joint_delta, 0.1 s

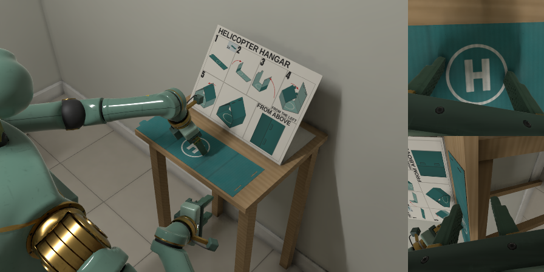R joints 32 55 -62 127 -8 -60 -3, 505 -184 11, 90 23 -37, -32 -21 -92, 44. L joints 74 4 -60 63 69 -96 -118, 665 22 17, 36 -10 -93, -26 -97 1, 88. Torso joints 240. Base. Camera -66 -723 1008, 53 51 -68, 69 -72 -1

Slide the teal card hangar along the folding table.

R500500500500500499500500 L474529496585514458559500 B500500500
